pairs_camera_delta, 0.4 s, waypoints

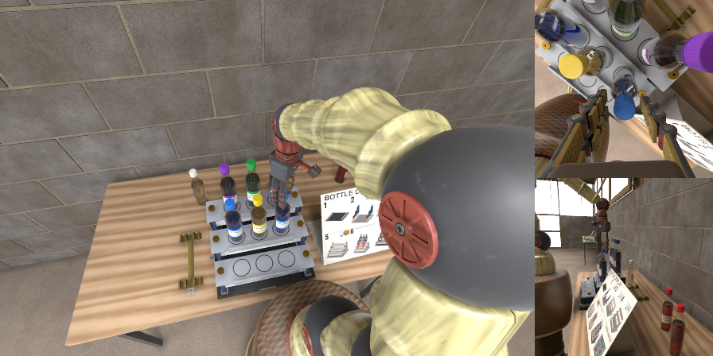R 51 52 748, 0 63 77, 55 -64 53, 47. Base. Camera 1716, 0 -64 -77

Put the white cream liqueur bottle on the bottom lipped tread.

position x=-18 y=-57 z=-54 | base forward=+0 left=+0 turn_left=+0.0
